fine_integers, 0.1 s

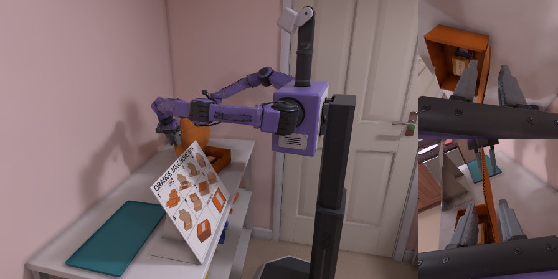R 620 -131 267, 1 95 -31, 100 -4 -9, 34. L 627 132 196, -10 -28 -95, 99 -5 -9, 34. Base. Camera -133 1180 671, 45 -83 -34, -89 -46 -4
61955,-13075,26694,-15028,-13498,-9918,3407,62655,13201,19631,21451,20673,-4060,3377,0,0,0

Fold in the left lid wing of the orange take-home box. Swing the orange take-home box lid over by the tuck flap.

61936,-12938,26634,-15034,-13496,-9935,3407,62609,13138,19537,21445,20672,-4046,3377,-1,0,3
